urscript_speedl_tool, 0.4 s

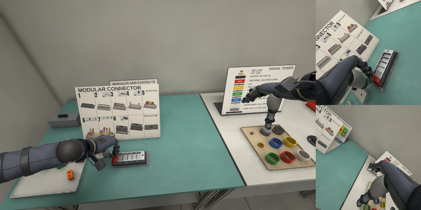R 326 317 310, 0 100 0, -10 0 99, 96, tips 15 -12 123, 21 106 124, 4 106 125, -13 107 122, -28 104 102. L -201 572 293, 3 100 3, -49 4 -87, 4, tips 15 -37 124, 24 -56 126, 6 -57 125, -10 -43 56, -22 -42 51. Base. Head -6 43. Camera 654, 0 68 73, 100 0 0

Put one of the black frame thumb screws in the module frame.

speedl(in_tool([0.000, 0.000, 0.000, 0.00, 0.00, 0.00]), a=5) # right
rq_move(0) # right
set_thumb([0.000, 0.000, 0.000]) # right
set_index([0.000, 0.000, 0.000]) # right
set_middle([0.000, 0.000, 0.000]) # right
set_ring([0.000, 0.000, 0.000]) # right
set_little([0.000, 0.000, 0.000]) # right
speedl(in_tool([-0.003, 0.001, 0.044, -0.02, 0.01, 0.00]), a=5) # left
rq_move(255) # left
set_thumb([0.000, 0.000, 0.000]) # left
set_index([0.000, 0.000, 0.000]) # left
set_middle([0.000, 0.000, 0.000]) # left
set_ring([0.000, 0.000, 0.000]) # left
set_little([0.000, 0.000, 0.000]) # left
set_base([0.000, 0.000, 0.000])
set_head([0.00, 0.00])
